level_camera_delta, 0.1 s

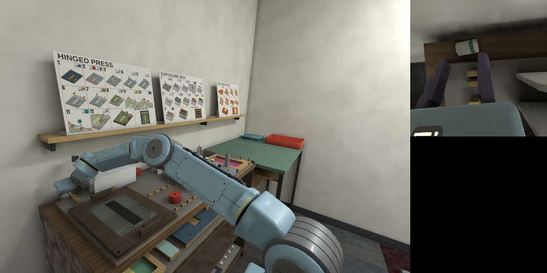R -525 403 701, -61 70 37, 50 -2 87, 41. Base. Camera 1254, 1 21 98, 100 -6 0

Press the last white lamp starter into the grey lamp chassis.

R485514508503499499500 B500500500
